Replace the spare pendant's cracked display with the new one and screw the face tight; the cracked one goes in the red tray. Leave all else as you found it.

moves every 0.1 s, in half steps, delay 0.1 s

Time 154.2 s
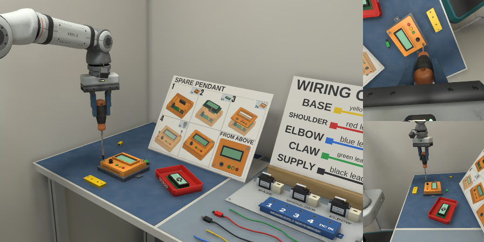C519 R442591536500600500421500438032e397521456

R500500500500380500500
R500500500500390500500
R500506500502432499500
R500510500502482499500
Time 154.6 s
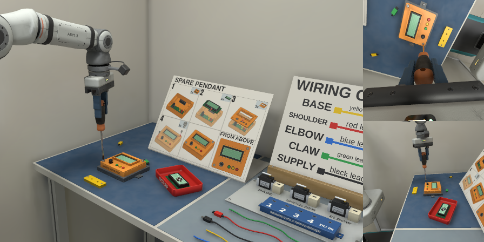C519 R442592536500600500483500401032e397521456

R499508498500544500500
R500504500500594500500
R500502500500616500500
R500502500500618500500
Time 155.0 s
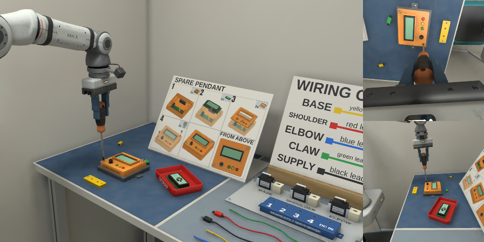C519 R442593536500600500434500425032e397521455

R500502500500618500500
R500502500500620500500
R502502499500620500500
R502502499500618500500
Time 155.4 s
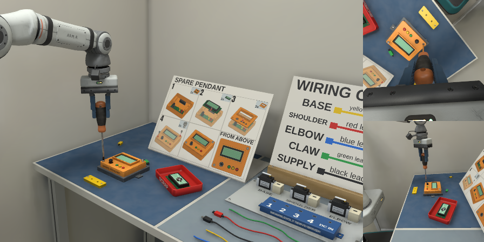C519 R442593536500600500400500504032e397521455

R500502500500618500500
R500502500500620500500
R500502500500620500500
R500502500500618500500
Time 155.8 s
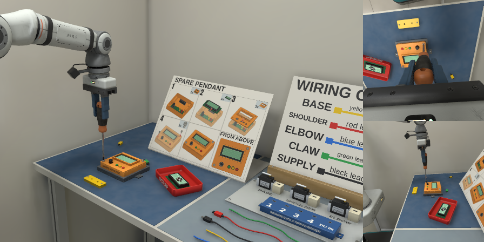C519 R442593536500600500440500580032e397521455

R500502500500618500500
R500502500500620500500
R502502499500620500500
R500502500500618500500
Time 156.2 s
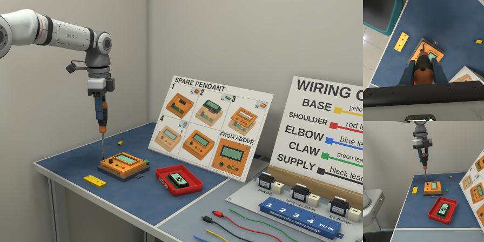C519 R442593536500600500525500597032e397521455

R500502500500618500500
R500502500500618500500
R500502500500618500500
R500502500500620500500
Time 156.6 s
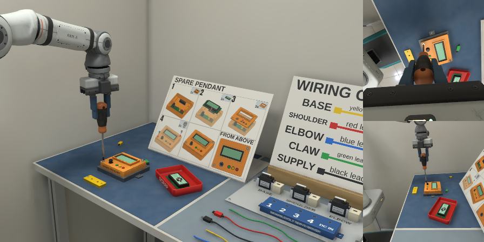C519 R442593536500600500591500542032e397521456

R500502500500620500500
R502500499500610500500
R502494499500568500500
R500490500500518500500
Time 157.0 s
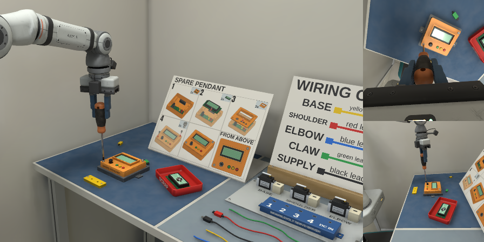C519 R442593536500600500596500470032e397521455

R500490500500456500500
R500494500500406500500
R500498500500384500500
R499498498500382500500
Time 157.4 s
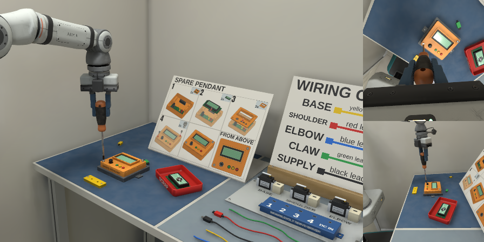C519 R442591536500600500597500526032e397521455

R499500498500382500500
R500500500500382500500
R500500500500382500500
R500498500500382500500
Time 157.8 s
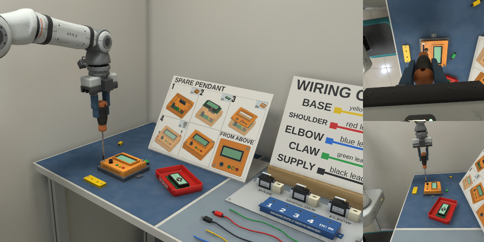C519 R442591536500600500542500591032e397521455

R500498500500380500500
R500498500500380500500
R500500500500382500500
R500500500500382500500
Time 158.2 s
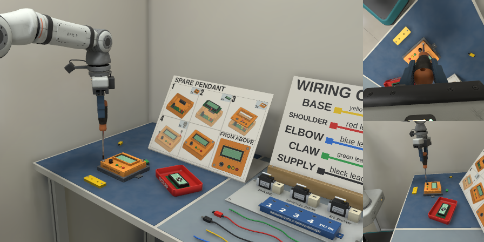C519 R442591536500600501455499590032e397521455

R500500500499382498500
R500498500499382498500
R499498498500380500500
R500500497500380500500
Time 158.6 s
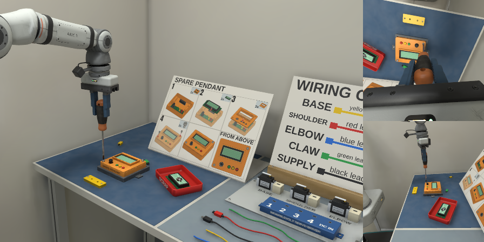C519 R442591536500600500402500522032e397521455

R502500499500382500500
R500498500500382500500
R500498500500382500500
R500498500500382500500
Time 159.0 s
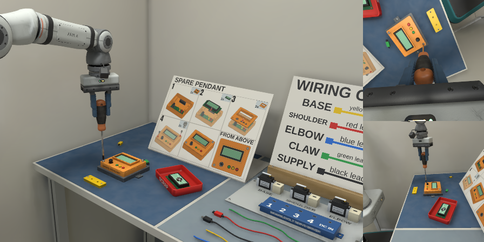C519 R442591536500600500421500438032e397521455

R500500500500382500500
R500502500500388500500
R500506500500430500500
R500510500500474500500
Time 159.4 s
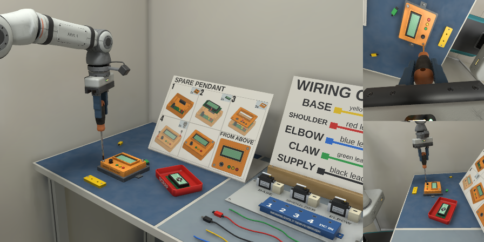C519 R442592536500600500483500401032e398521456

R500508500
hold
hold
R499502498500550500500
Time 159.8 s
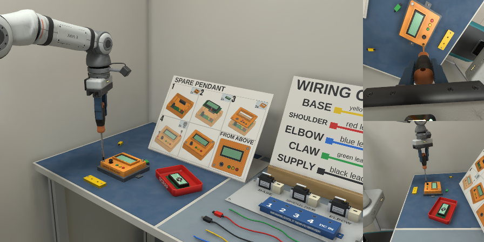C519 R442593536500600500486500401032e398521456

R499502498500598500500
R500502500500616500500
R500502500498616501500
R500502500498616501500
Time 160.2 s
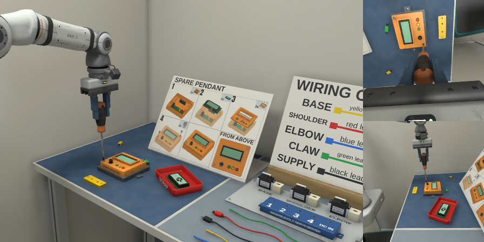C519 R442593536500600500420500441032e397521455

R500502500500616500500
R500502500500616500500
R500502500500616500500
R500502500500618500500
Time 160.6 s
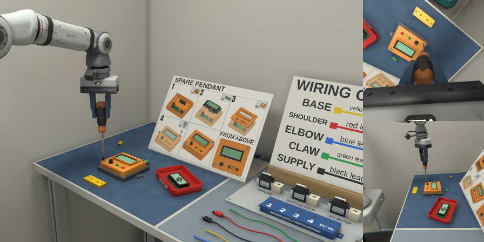C519 R442593536500600500403500523032e397521455

R500502500500618500500
R500502500500616500500
R500502500500616500500
R500502500500618500500
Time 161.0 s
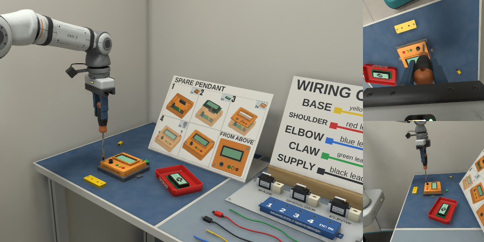C519 R442593536500600500455500589032e397521455

R502502499501618502500
R502502499501618502500
R500502500500610500500
R500502500497572500500
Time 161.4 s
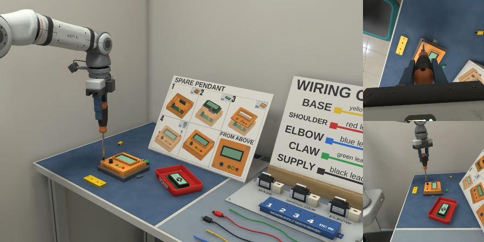C519 R442593536500600501536499593032e397521455

hold
hold
hold
R500500497498488501500
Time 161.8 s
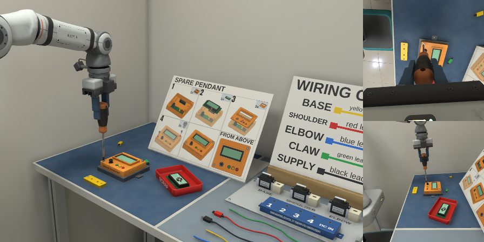C519 R442593536500600501546499589032e397521455

R500496497498476501500
R502476499499476498500
R503458500499478498500
R508464501500458500500
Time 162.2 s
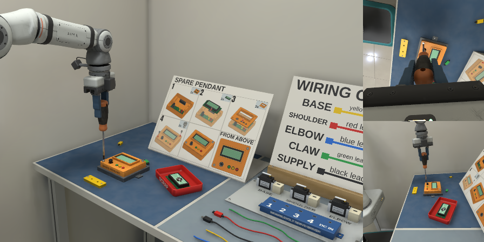C519 R443588536501600500531500595032e397521455

R518486503500430500500
R525498505500408500500
R525498505500396500500
R527498504500390500500
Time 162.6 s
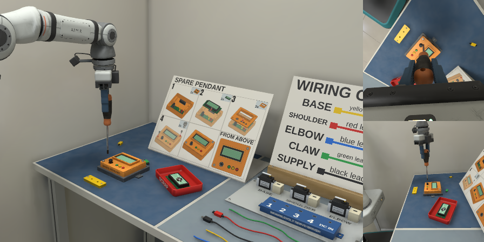C519 R447586537500600500468500595032e399522457

R529498504500388500500
R528500505500388500500
R528500505500388500500
R528498505499386498500
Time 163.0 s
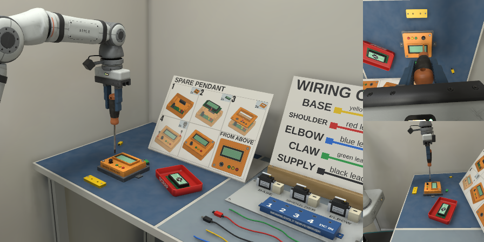C519 R453586538499600500408499540032e403523460

R529498504499386498500
R527500504500388500500
R527500504500388500500
R528498502502388499500
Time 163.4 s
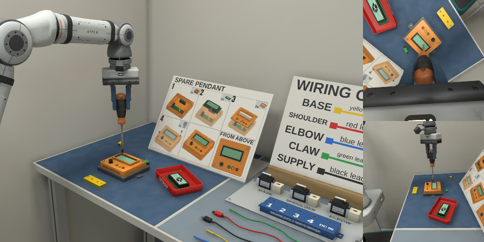C519 R460586539500600499409500458032e406525463

R529498504502388499500
R528500505500388500500
R528500505500388500500
R527498504500388500500
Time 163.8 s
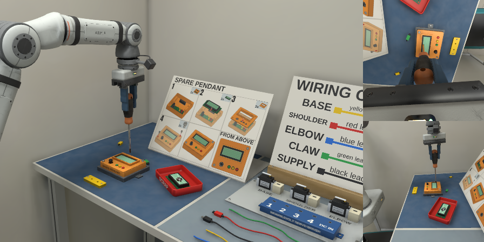C519 R466586540500600500471500404032e410527465

R527498504500388500500
R527500504500394500500
R524500504500406500500
R517504501502432499500
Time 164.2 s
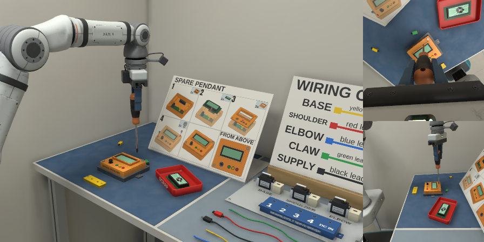C519 R471586541500600500546500411032e413529468

R510510502502458499500
R504508502500478500500
hold
hold
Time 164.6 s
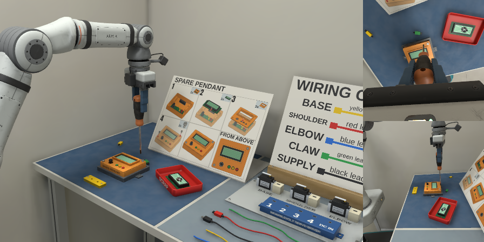C519 R473588541500600500563500423032e414530469

hold
hold
R507506484
R514514473
R512518477
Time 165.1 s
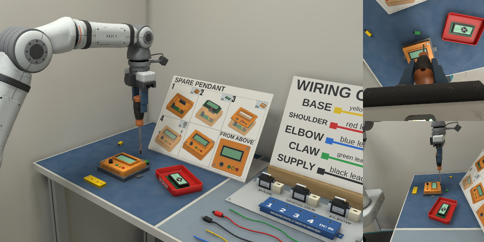C519 R474589539500600500563500422032e414529467

R504516492
R499510498
hold
hold
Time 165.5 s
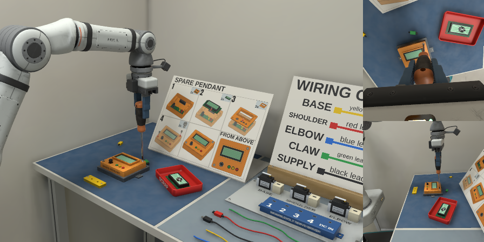C519 R475592537500600500563500422032e414529466

hold
R500500500498546501500
R500502500498594501500
R500502500498612501500
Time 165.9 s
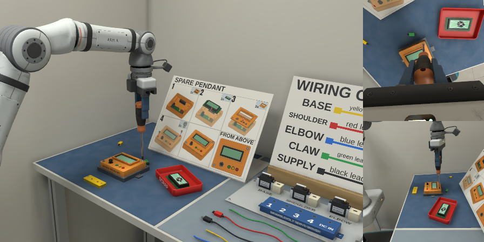C519 R475592537500600500534500406032e414529466

R500502500500612500500
R500502500500612500500
R500502500500612500500
R500502500498614501500
